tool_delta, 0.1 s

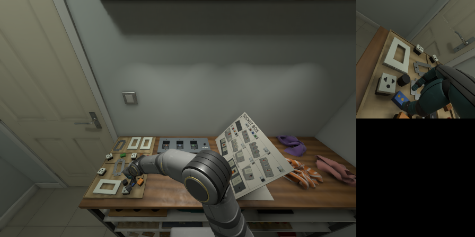R -244 619 334, 1 100 0, -86 1 51, 16, tips 13 19 105, 13 59 106, 6 37 63. Base. Camera 676, 0 57 82, 100 0 0

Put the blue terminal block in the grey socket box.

R502502504499500499501t500500500i500501500m500500500
